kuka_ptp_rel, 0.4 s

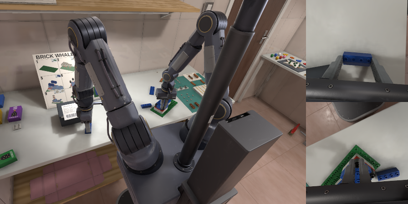R joints -31 38 -23 126 -16 24 46, 352 -137 867, 0 -1 -100, 32 95 -1, 8. L joints -6 39 -27 116 -6 23 64, 391 291 831, 0 0 -100, -96 28 0, 60. Torso joints 538. Base. Camera -280 375 1551, 64 -44 -63, -47 -87 13

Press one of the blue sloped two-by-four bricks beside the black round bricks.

R: PTP_REL {A1 0.54, A2 1.32, A3 0.18, A4 -0.29, A5 0.12, A6 -1.03, A7 -0.09}
R: GRIP(0.2)
L: PTP_REL {A1 0.37, A2 0.41, A3 0.20, A4 -0.34, A5 0.10, A6 0.05, A7 -0.17}
L: GRIP(41.7)
